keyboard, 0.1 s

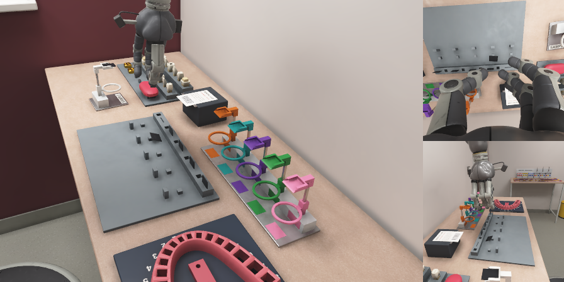R -144 388 885, -13 99 -4, -32 0 95, 21, tips 0 -24 175, 30 38 178, 0 20 178, -30 38 178. Base. Camera 1463, 2 56 83, 100 -4 0

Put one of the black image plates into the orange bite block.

> f6 x1
